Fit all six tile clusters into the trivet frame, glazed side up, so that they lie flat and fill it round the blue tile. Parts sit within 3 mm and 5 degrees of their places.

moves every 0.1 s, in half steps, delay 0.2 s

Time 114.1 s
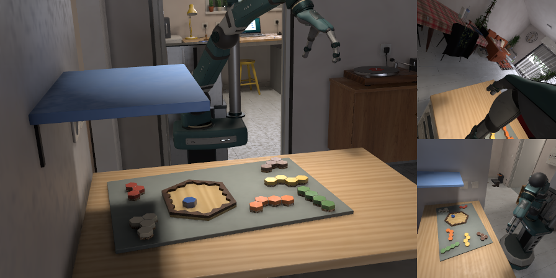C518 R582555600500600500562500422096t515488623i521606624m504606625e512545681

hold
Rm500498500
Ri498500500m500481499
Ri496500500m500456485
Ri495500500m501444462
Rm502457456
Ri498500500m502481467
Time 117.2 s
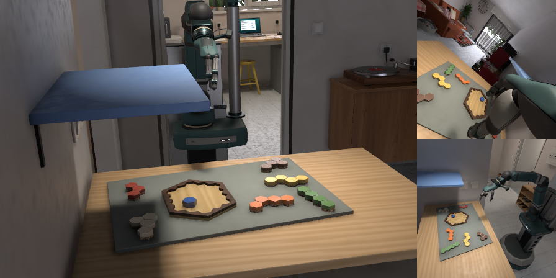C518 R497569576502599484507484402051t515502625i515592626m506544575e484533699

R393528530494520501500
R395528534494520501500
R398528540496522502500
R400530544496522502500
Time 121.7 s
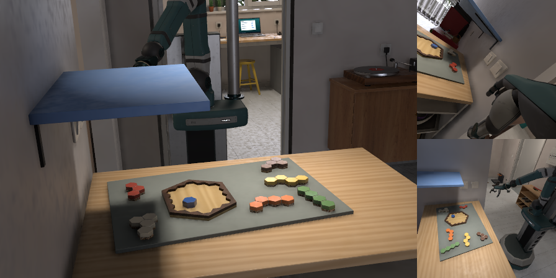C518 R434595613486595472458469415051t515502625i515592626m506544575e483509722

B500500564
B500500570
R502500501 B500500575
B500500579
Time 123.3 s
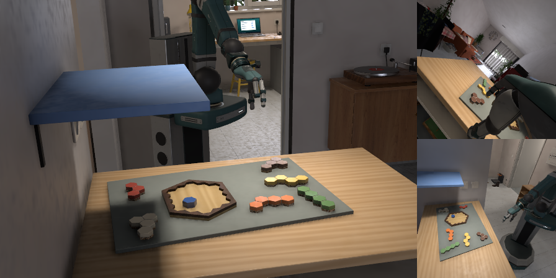C518 R537595617511595471533469411051t515502625i515592626m506544575e492509728

B500500513
B502500504
B510500500
B522500499
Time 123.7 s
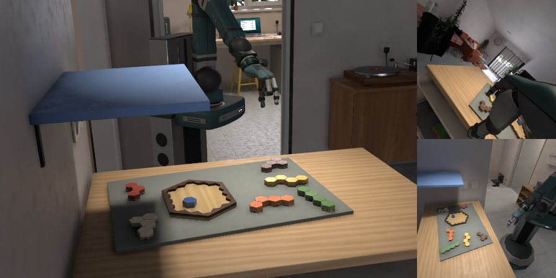C518 R546595621513595472540469414051t515502625i515592626m506544575e492509729

B534500499
B544500500
B553500500
B560500500
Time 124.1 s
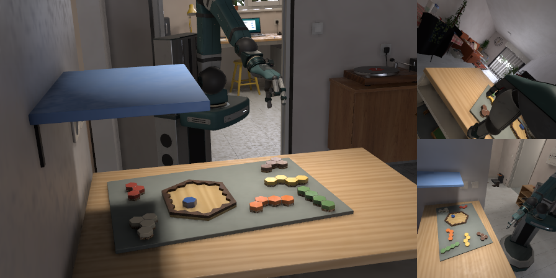C518 R553594617513595472540469414051t515502625i515592626m506544575e499509725

B564500500
B567500500
B567500500
B564500500
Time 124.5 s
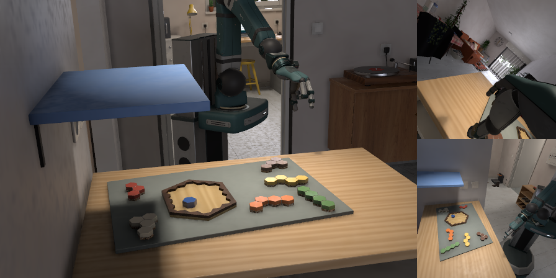C518 R573595604513595472540469414051t515502625i515592626m506544575e520509712

B559500500
B551500499
R497498500 B543500499
B532500500
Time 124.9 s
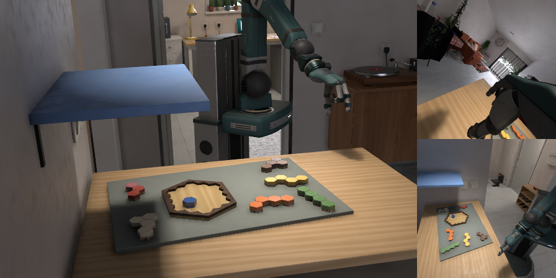C518 R597595589513595472540469414051t515502625i515592626m506544575e543509697

B521500500
hold
B502500494
B501500485
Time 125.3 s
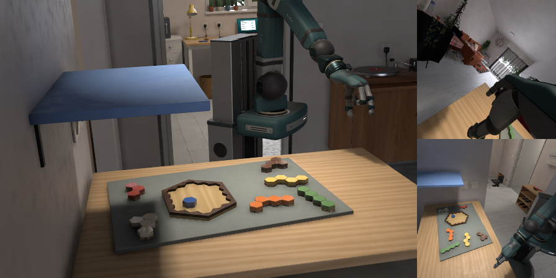C518 R609595581513595472539469413051t515502625i515592626m506544575e555509689

B504500472
R501502498 B506500461
B508500451
R498500499 B509499442
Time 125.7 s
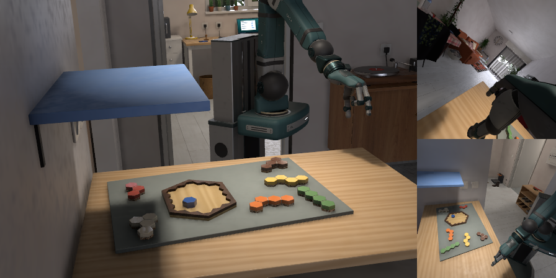C518 R605594578512595471536469412051t515502625i515592626m506544575e556509688

B510499434
B510499429
B511499424
B512499421
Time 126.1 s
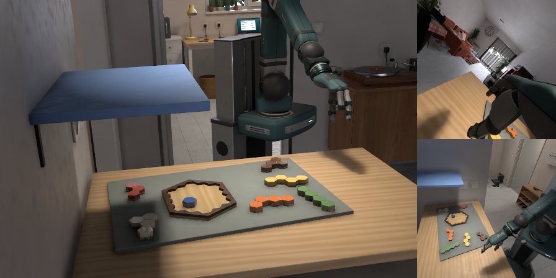C518 R587595568507595470521469407051t515502625i515592626m506544575e558509684

R498500499 B512499420
B512499419
R497500500500500500500 B512499421
B512499425
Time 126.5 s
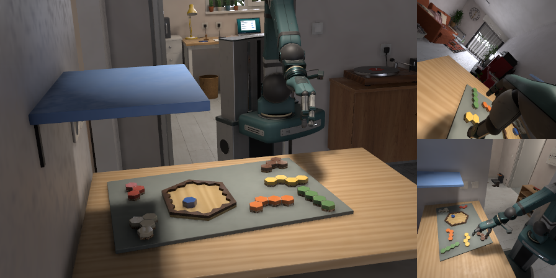C518 R561595558500595469499469405051t515502625i515592626m506544575e558509678

R500500500 B511499430
B509499437
B508499445
B507499454
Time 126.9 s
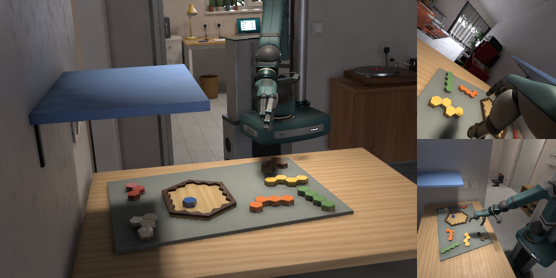C518 R534595554493595470478469407051t515502625i515592626m506544575e558509672

R500500500 B505499465
B503500476
R502498501 B502500487
R503500500
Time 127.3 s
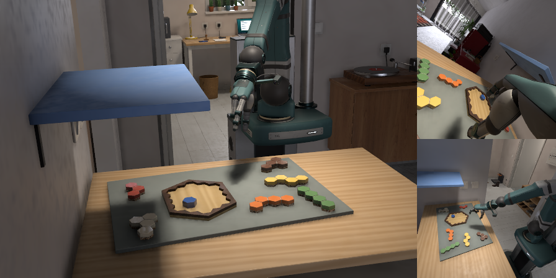C518 R517595555489595471465469412051t515502625i515592626m506544575e557509669

hold
hold
hold
hold
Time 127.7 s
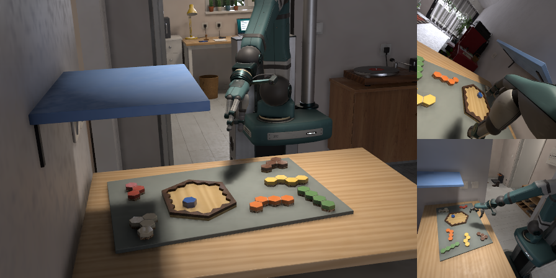C518 R514595556488595472463469412051t515502625i515592626m506544575e557509668

R507510500500498500500t500493500i500507500
R518526503500496500500t500492500i500509500
R535548505500492500500
R550566506497490500500
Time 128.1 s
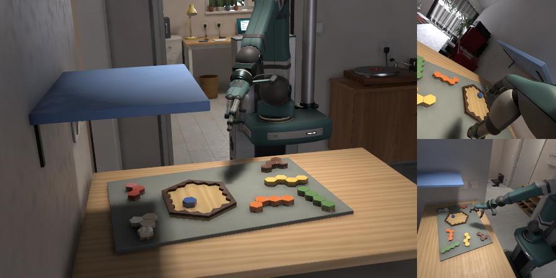C518 R515595556488595471464469412054t515500625i515594626m506544575e557509668

R555576505497488500500
R555576505499488502500
R544558504500490500500
R529536504500494500500
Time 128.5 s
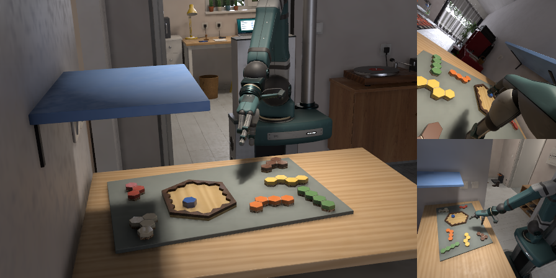C518 R524608557490595470470468410064t515494625i515601625m506544575e555509663

R515516503
hold
R501500498
hold
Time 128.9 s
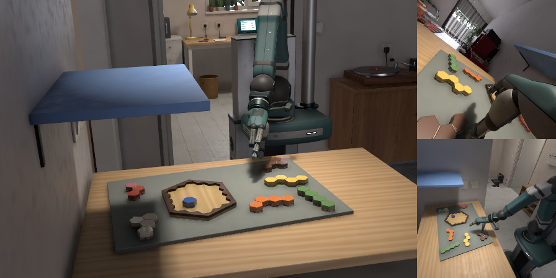C518 R530617558491595469475468409064t515494625i515601625m506544575e554510657

R501502498500500500500
R501512498
R501522496
R503530495
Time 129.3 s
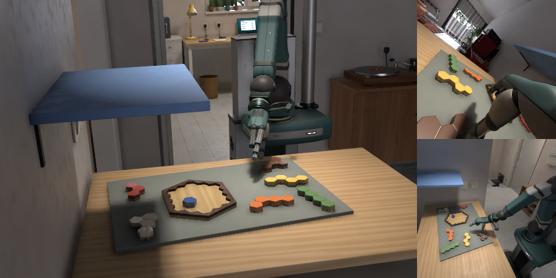C518 R530617558491595469475468409064t515494625i515601625m506544575e554510657

R507528493500498500500
R514518488500496500500
R517506480500494500500
R520500472500494500500
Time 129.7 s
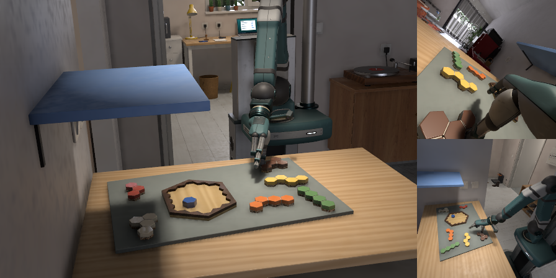C518 R531623556492595469476468409064t515494625i515601625m506544575e552511651

R523498467500494500500
R527500465500492500500
R529500469500492500500t500500499
R534500473498492499500
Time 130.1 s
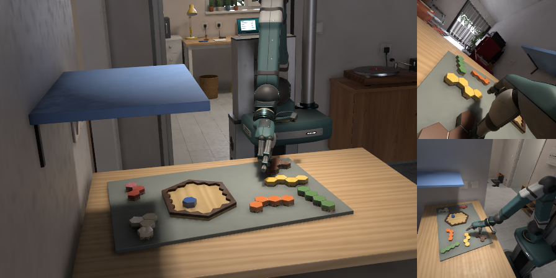C518 R535623550493595469480468407064t515493625i515601625m506544575e552512646

R538500478498490499500
R540498482500490500500
R539500486500490500500
R537500489500492500500
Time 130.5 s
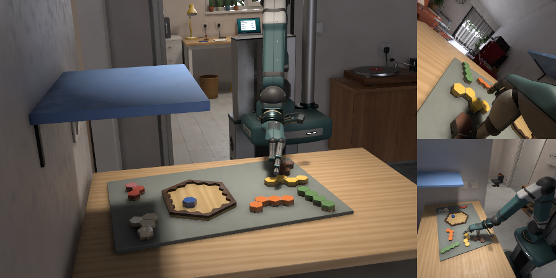C518 R543623545495595468487468406064t515494624i515601625m506544575e553513643

R530498492500494500500
R516490494t501500501
R502482497
R497478498
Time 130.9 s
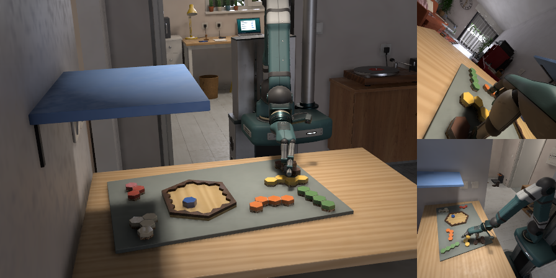C518 R549623543497595468492468406064t514493624i515601625m506544575e554513641

R498478499
R500484500
hold
hold
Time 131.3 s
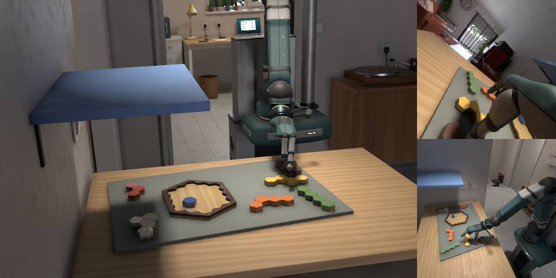C518 R549618542497595468492468406064t515493625i515601625m506544575e554512645

hold
R501502508502504497500t500511500i500489500
R502502518504506491500
R503502534510512483500t499500500i500499500
R505504545516518477500t500502500i500499500m500500497
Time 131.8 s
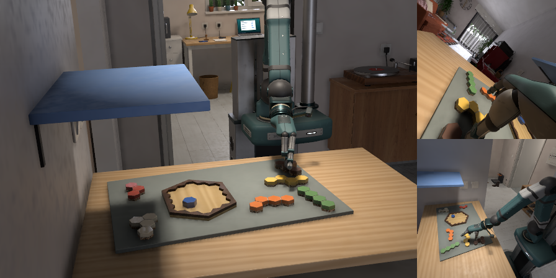C518 R549618543498595468491468406060t515496625i515598626m506544575e554512646

R506506553518520474500t500499500i500499500m500500499
R508506555518522474500t500505500i500494500m500500498
R508506555517522476500m500500498
R508510555519522477500m500500497
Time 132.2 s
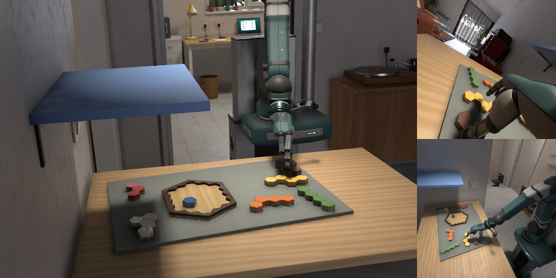C518 R551619552509597477476480405051t515501625i515591626m506544573e555510652

R506518543515518482500m500500497
R504526530511514488500t500500499i500501499m500500503
R502528514t500498500i501500500
R501526506501502498500t500501500i500498500m500500501
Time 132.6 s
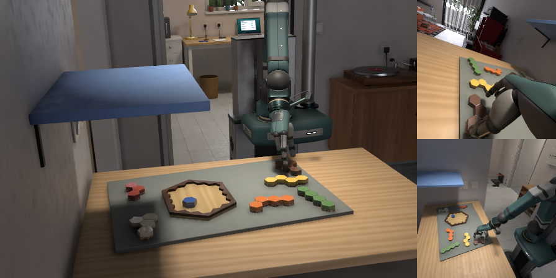C518 R553622563523596486459497409048t515504625i515589626m506544570e556510659

R500516500t500500499i500499500m500500501
Rt500503500i500497500m500500499
Rm500500498
Rt500499500i500502500m500500501
